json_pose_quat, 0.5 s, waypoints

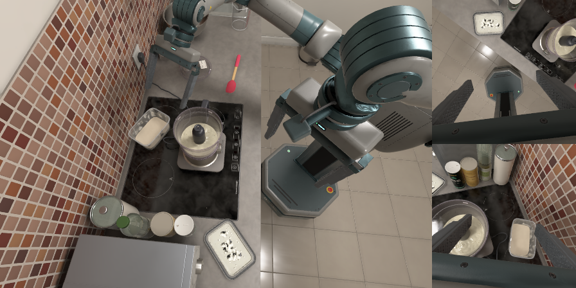R 646 -507 360, 57 14 -81, 33 -94 7, 128. L 577 -82 530, 0 0 -100, 0 -100 0, 128. Camera 814 -61 946, -28 -32 -91, -77 64 2
{"right": {"position": [0.646, -0.507, 0.360], "rotation": [0.021, -0.935, -0.171, -0.310], "gripper": 0.128}, "left": {"position": [0.577, -0.082, 0.530], "rotation": [0.000, -1.000, -0.001, 0.001], "gripper": 0.128}}

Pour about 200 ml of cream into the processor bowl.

{"right": {"position": [0.649, -0.511, 0.363], "rotation": [0.012, -0.936, -0.162, -0.312]}}
